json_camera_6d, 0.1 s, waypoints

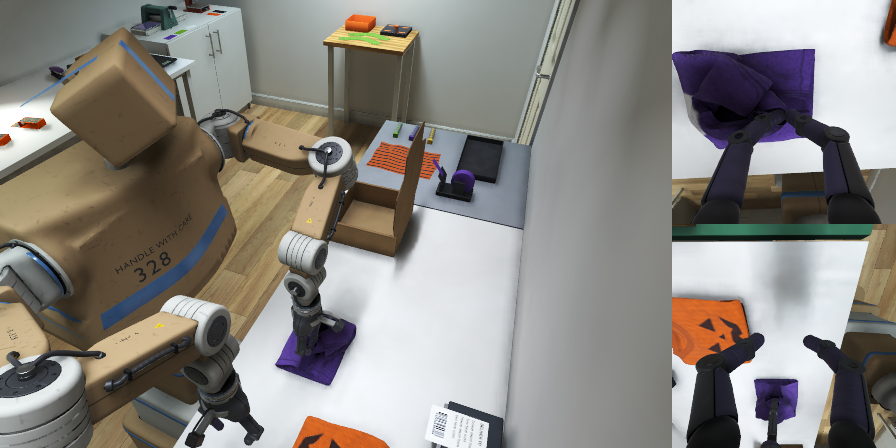R -184 373 792, 0 77 64, -92 -26 31, 45, tips 0 -31 146, 0 31 146. L -61 289 1034, 0 77 64, -40 59 -70, 0, tips 0 9 146, 0 -6 148. Base. Camera 947, 0 -76 -64
{"right": {"position": [-0.184, 0.373, 0.792], "rotation": [-0.402, 0.589, -0.702, -0.916, -0.261, 0.305], "gripper": 0.045, "thumb": [0.000, -0.031, 0.146], "index": [0.000, 0.031, 0.146]}, "left": {"position": [-0.061, 0.289, 1.034], "rotation": [0.918, 0.257, -0.302, -0.396, 0.589, -0.704], "gripper": 0.000, "thumb": [0.000, 0.009, 0.146], "index": [0.000, -0.006, 0.148]}, "base": [0.000, 0.000, 0.000]}

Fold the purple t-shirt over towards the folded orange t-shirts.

{"right": {"position": [-0.184, 0.372, 0.792], "rotation": [-0.401, 0.590, -0.700, -0.916, -0.270, 0.297], "gripper": 0.045, "thumb": [0.000, -0.031, 0.146], "index": [0.000, 0.031, 0.146]}, "left": {"position": [-0.061, 0.290, 1.036], "rotation": [0.918, 0.266, -0.294, -0.396, 0.594, -0.700], "gripper": 0.000, "thumb": [0.000, -0.014, 0.133], "index": [0.000, 0.029, 0.124]}, "base": [0.000, -0.001, 0.000]}
